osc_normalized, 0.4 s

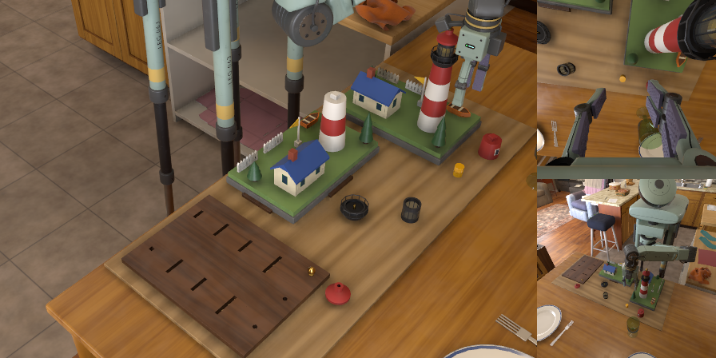R 632 24 216, 0 0 -100, -13 99 0, 62. Base. Camera 1071 -1075 996, -49 55 -68, 75 66 0

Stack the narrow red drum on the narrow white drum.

[0.167, 0.352, -0.117, 0.001, 0.000, 0.140, -0.03, 0.002, 0.002, 0.000]
